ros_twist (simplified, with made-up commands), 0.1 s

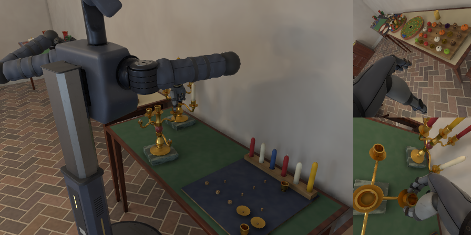R 431 -38 269, -20 -16 -97, 76 59 -26, 33, tips 15 23 125, 24 70 125, 7 71 125, -10 41 63, -22 40 57. L 200 579 424, 0 0 -100, -62 -78 0, 96, tips 15 12 123, 21 -106 124, 4 -106 125, -13 -107 122, -28 -104 102. Camera -570 -929 889, 67 59 -45, 65 -76 -3

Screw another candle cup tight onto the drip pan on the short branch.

right_twist: {linear: {x: -0.005, y: -0.002, z: 0.000}, angular: {x: -0.05, y: -0.02, z: 1.80}}
right_gripper: {position: 0.033}
right_thumb: {thumb_x: 0.000, thumb_y: 0.000, thumb_z: 0.000}
right_index: {index_x: 0.000, index_y: 0.000, index_z: 0.000}
right_middle: {middle_x: 0.000, middle_y: 0.000, middle_z: 0.000}
right_ring: {ring_x: 0.000, ring_y: 0.000, ring_z: 0.000}
right_little: {little_x: 0.000, little_y: 0.000, little_z: 0.000}
left_twist: {linear: {x: 0.000, y: 0.000, z: 0.000}, angular: {x: 0.00, y: 0.00, z: 0.00}}
left_gripper: {position: 0.096}
left_thumb: {thumb_x: 0.000, thumb_y: 0.000, thumb_z: 0.000}
left_index: {index_x: 0.000, index_y: 0.000, index_z: 0.000}
left_middle: {middle_x: 0.000, middle_y: 0.000, middle_z: 0.000}
left_ring: {ring_x: 0.000, ring_y: 0.000, ring_z: 0.000}
left_little: {little_x: 0.000, little_y: 0.000, little_z: 0.000}
